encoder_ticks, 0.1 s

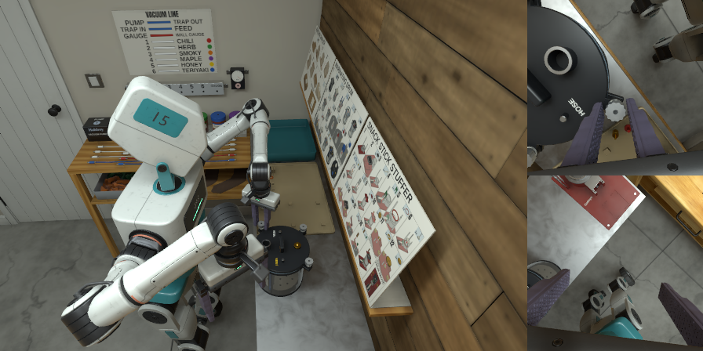R joints 162 51 -126 89 -49 115 -101, 359 -338 1294, 0 0 -100, -72 -70 0, 128. L joints 123 30 -106 118 -65 78 153, 349 89 1056, 0 0 -100, -95 31 0, 33. Torso joints 395. Base. Camera 481 -702 1997, -11 75 -66, 99 15 -1
3887,2623,614,3056,1488,3356,898,128,3445,2390,840,3393,1314,2939,3793,33,395,0,0,2048

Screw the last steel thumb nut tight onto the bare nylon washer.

3886,2623,614,3055,1488,3356,897,128,3446,2390,838,3392,1316,2938,3813,18,395,0,0,2048
